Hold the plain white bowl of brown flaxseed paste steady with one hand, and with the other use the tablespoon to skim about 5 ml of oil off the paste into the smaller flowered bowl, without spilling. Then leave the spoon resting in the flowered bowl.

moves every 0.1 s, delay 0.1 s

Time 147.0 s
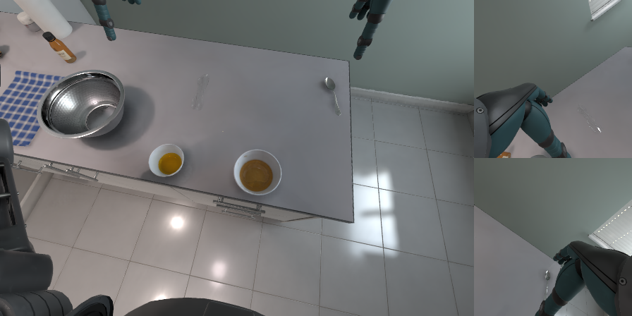C569 R558561338501600500519500598096t515488623i521606624m504606625r487607622e609546250 L440560351500600501481501402096t515512623i521394624m504394625r487393622e383571281

hold
B505500505
B518500518
B534500535
B546499547
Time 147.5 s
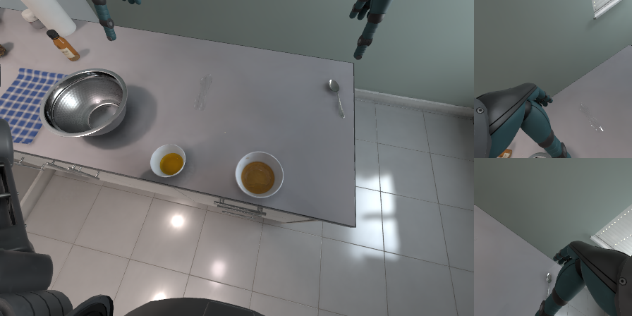C569 R560560339500600500518500598096t515488623i521606624m504606625r487607622e613545249 L442559351500600500482500402096t515512623i521394624m504394625r487393622e387569280

B550497550
B544496544
B529497531
B512499514
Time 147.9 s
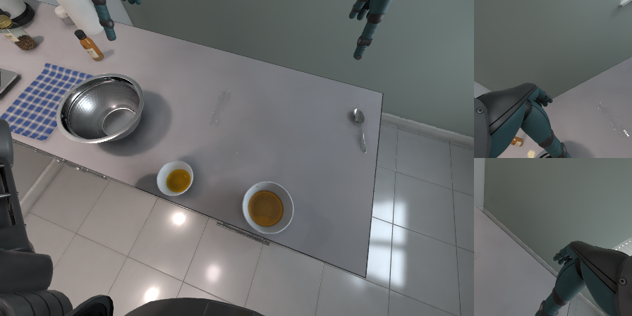C569 R558558346501600500518500598096t515488623i521606624m504606625r487607622e609544254 L440558358500600501481501402096t515512623i521394624m504394625r487393622e384569286

hold
hold
hold
hold
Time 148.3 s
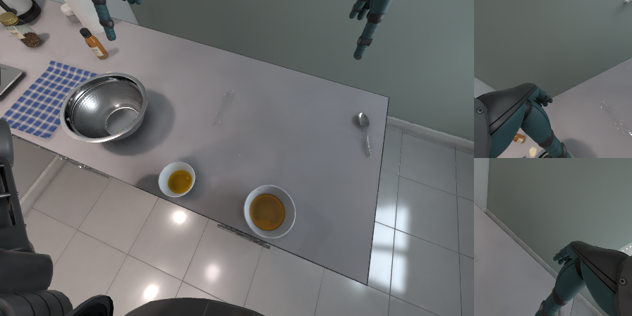C569 R558562343501600500519500598096t515488623i521606624m504606625r487607622e609548254 L440561356500600501480501402096t515512623i521394624m504394625r487393622e383572286

hold
hold
hold
Rr500498500
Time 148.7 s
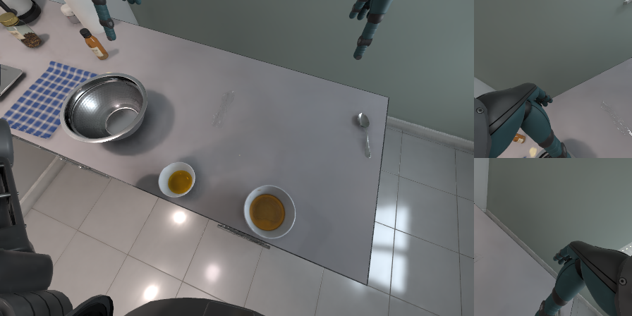C569 R558562343501600500519500598096t515488623i521606624m504606625r487607622e609548254 L440561356500600501480501402096t515512623i521394624m504394625r487393622e383572286

Ri501500500m501500500r500475500
Ri502500500m502500500r501445484
Rr502440459
Ri502500500r503461446
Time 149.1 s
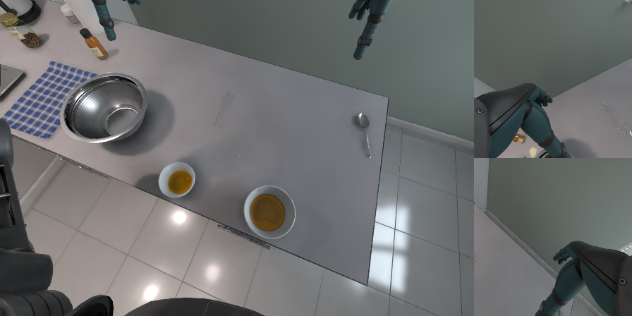C569 R558562343501600500519500598096t515488623i522605624m505606625r488566615e609548254 L440561356500600501480501402096t515512623i521394624m504394625r487393622e383572286

Rr502488463
Rr501498483
Rr500500495
Rt500505501i500495501m500495500r500499497
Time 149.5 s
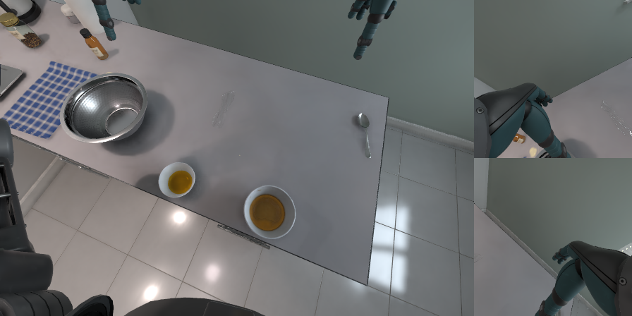C569 R558562343501600500519500598096t515488623i524605624m506606625r490541568e609548254 L440561356500600501480501402096t515512623i521394624m504394625r487393622e383572286

R503503500500502500500
R507506499500504500500i500493501m500495500
R512512498500508500500t500505500m500495500
R516516498500511500500t500507501m500497500
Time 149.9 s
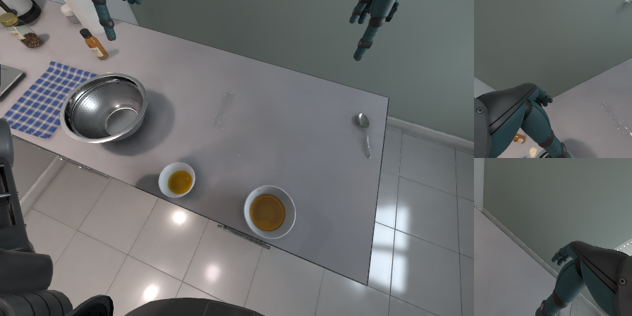C569 R560564343500600500523500597092t515493624i524599626m506601625r490540566e609548253 L440561356500600501480501402096t515512623i521394624m504394625r487393622e383572286

R520521497500514500500t500520502i499492501m500491500r500500498
R524524496500517500500t500505500i500496500m501495500r499500500
R527526496501518500500t500502499m501495500r500500501
R529528496501519500500t500498499i500499499m500495500r500500501
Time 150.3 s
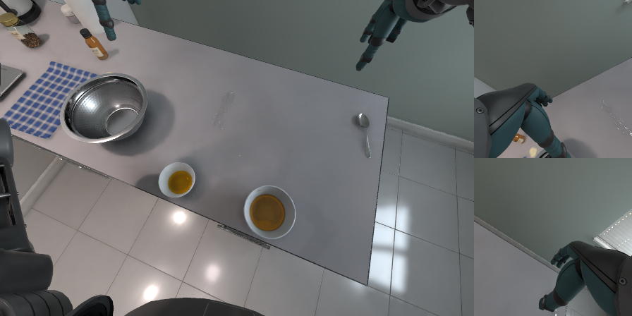C569 R569573341500600500544499590072t515506625i523592626m506594625r490540565e613551251 L440561356500600501480501402096t515512623i521394624m504394625r487393622e383572286

R529528496500519501500i500498499
R529528496500520501500t500505500i500496500m500495500
R528528496500520500500t500504500i500495500m500496500
R528528497500519500500t500506500r500500499
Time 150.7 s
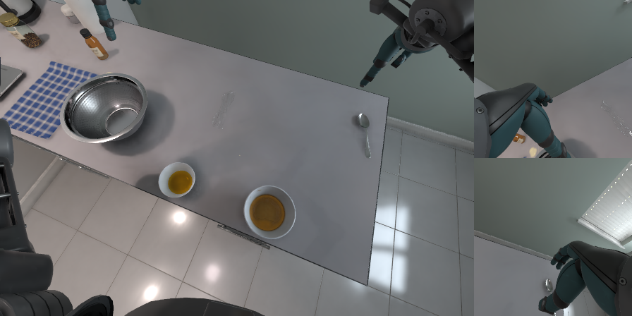C569 R581584340499600501567499574068t515506625i524590625m506588625r490540566e617556248 L440561356500600501480501402096t515512623i521394624m504394625r487393622e383572286

R528529496500519500500t501519499i500490500m500490499r500500497
R528528496500519500500t500504500i500495500m500495500r500501500
R529528496500519500500t500502500i500495500m500495500r500500501
R528528496501519500500t500504500i500496500m500497500r500500501
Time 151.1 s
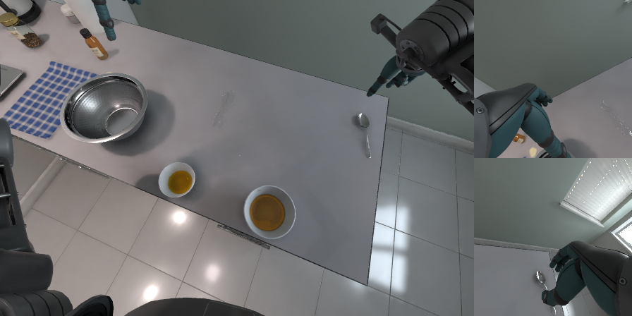C569 R593596338499600502585500553049t516517624i523581625m506581625r490540565e619560246 L440561356500600501480501402096t515512623i521394624m504394625r487393622e383572286

R528528496501519500500t501517497i500491499m500492498r500500498
R528528496500519500500t500503500i500495500m500495500r500500501
R529528496500519500500t499500500i500499500m500499500r500500501
R528528496500519500500t500503500i500497500m500497501r499500500
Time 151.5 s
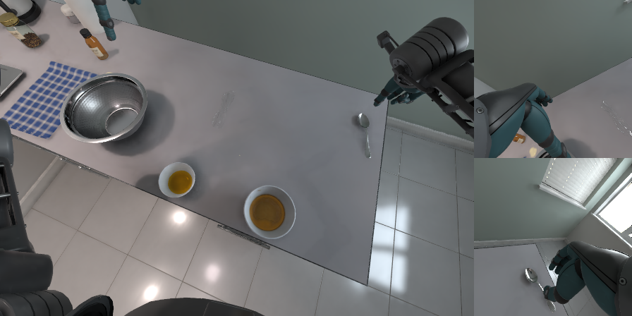C569 R605608337500600503596500528035t516524624i523575625m506575624r490540565e620564245 L440561356500600501480501402096t515512623i521394624m504394625r487393622e383572286

R527528496500519500500t499500500i500496500r500500501
R524529497501517500500t500507499m500496500r500500499
R520531498501514500500t501517495i499490498m500491497r500500497
R516533498500511500500t500503500i500498500m500498500r501500500
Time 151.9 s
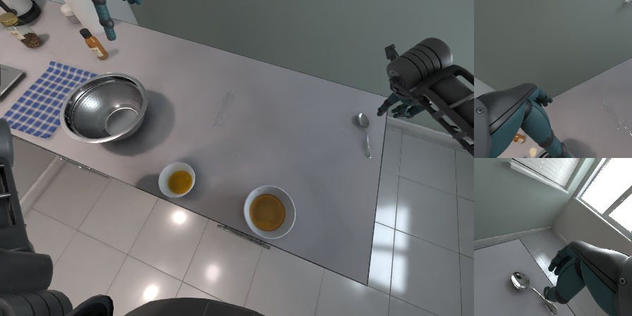C569 R615620335500600504600500502030t515527623i523571625m506571625r490540566e619569246 L440561356500600501480501402096t515512623i521394624m504394625r487393622e383572286

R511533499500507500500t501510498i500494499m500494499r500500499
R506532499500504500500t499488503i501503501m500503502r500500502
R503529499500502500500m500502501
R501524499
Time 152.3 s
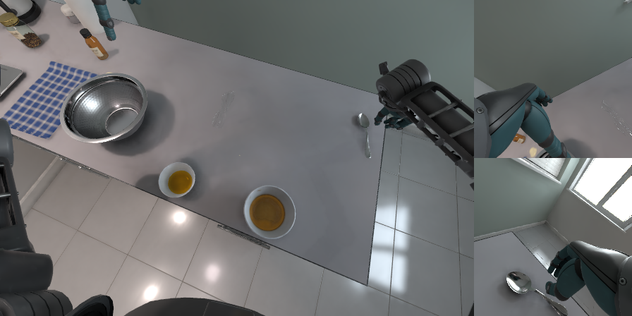C569 R619634335500600503600500492021t515531623i524567625m506568624r490540565e618574247 L440561356500600501480501402096t515512623i521394624m504394625r487393622e383572286

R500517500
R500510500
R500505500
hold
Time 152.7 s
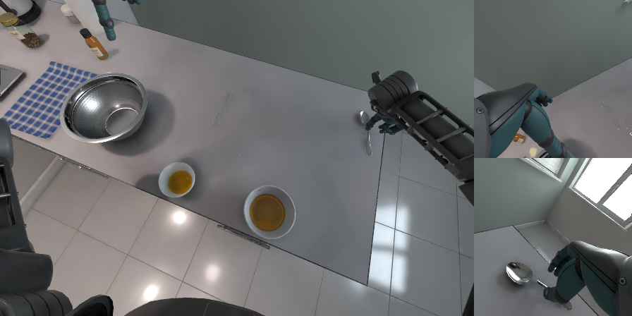C569 R620640335500600503600500492031t515524624i524569625m506570625r490540566e617577247 L440561356500600501480501402096t515512623i521394624m504394625r487393622e383572286

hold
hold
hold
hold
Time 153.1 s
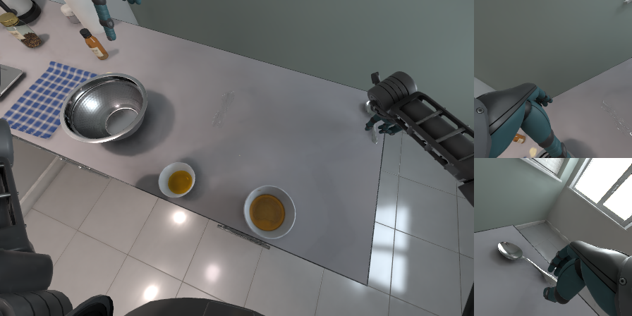C569 R620640335500600503600500492031t515524624i524569625m506570625r490540566e617577247 L440561356500600501480501402096t515512623i521394624m504394625r487393622e383572286

R502500504
R504501509
R507502516
R510502521500501500500
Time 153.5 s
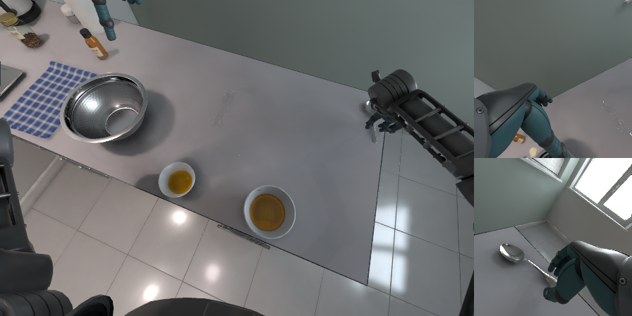C569 R621641337500600503600500492031t515524624i524569625m506570625r490540566e616577249 L440561356500600501480501402096t515512623i521394624m504394625r487393622e383572286

R512503524
R512503524
R509502518
R506501512
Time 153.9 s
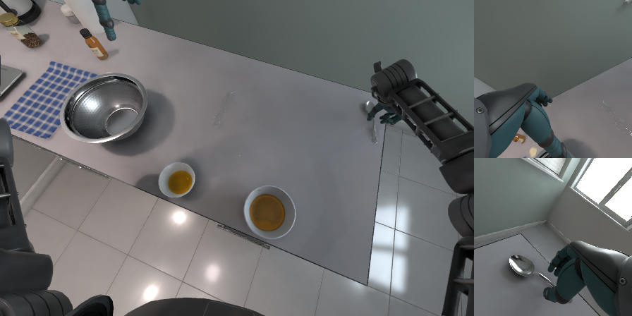C569 R626642347500600503600501491031t515524624i524569625m506570625r490540566e609578256 L440561356500600501480501402096t515512623i521394624m504394625r487393622e383572286

hold
hold
hold
R501501500t500501500
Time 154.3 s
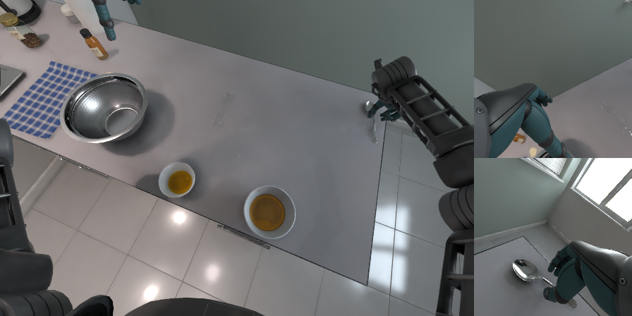C569 R626642349500600503600500491031t515524624i524569625m506570625r490540566e606579259 L440561356500600501480501402096t515512623i521394624m504394625r487393622e383572286

R501502502500501500500t501506499i500498500m500498500r500500499
R501503503t500501500i500501500m500501500r500500501
R501504504500502500500t500504500i500498500m500498500r500500499
R502504504t500498500i500501500m500501500r500500501
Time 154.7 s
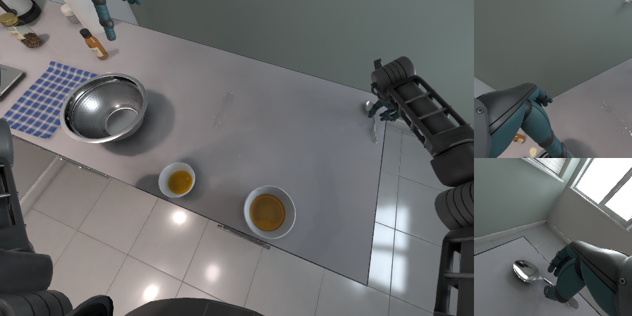C569 R627643350500600503600500490027t515527624i524569625m506569625r490540566e604579260 L440561356500600501480501402096t515512623i521394624m504394625r487393622e383572286

R502504504t500503500i500498500m500498500r500500499
R502504504500501500500t500499500i500499500r500500501
R501505503m500499500
R500505501
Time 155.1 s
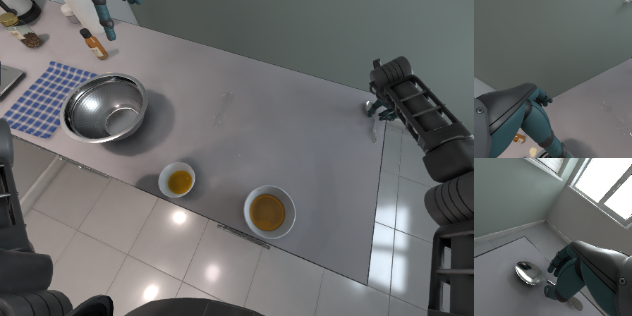C569 R628645351500600503599500488025t515528624i524567625m506568625r490540566e601580262 L440561356500600501480501402096t515512623i521394624m504394625r487393622e383572286

R500506500
R500506500
R500506500
R500505500
